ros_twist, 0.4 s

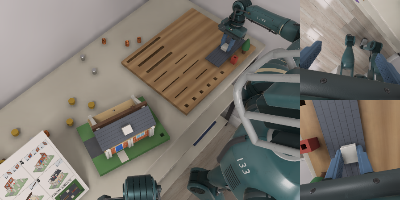R 131 -651 42, 11 17 -98, 84 -54 0, 27. L 349 187 261, 0 0 -100, 0 -100 0, 110. Base. Camera 295 368 1114, 10 -53 -84, -98 -18 0

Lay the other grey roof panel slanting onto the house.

right_twist: {linear: {x: 0.056, y: 0.055, z: 0.131}, angular: {x: 0.06, y: 0.08, z: -0.05}}
right_gripper: {position: 0.000}
left_twist: {linear: {x: 0.000, y: 0.000, z: 0.000}, angular: {x: 0.00, y: 0.00, z: 0.00}}
left_gripper: {position: 0.110}
cmd_vel: {linear: {x: 0.000, y: 0.000}, angular: {z: 0.000}}
